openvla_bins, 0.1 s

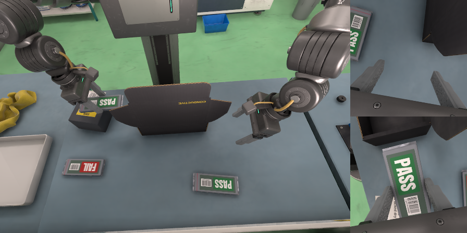R -255 -50 577, 28 46 84, 6 87 -49, 57. L 200 35 537, -35 42 83, 4 -88 47, 84. Base. Camera 614, -5 -48 -88

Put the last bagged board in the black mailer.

149 123 129 128 128 128 124 120 147 122 129 127 129 196 128 128 128
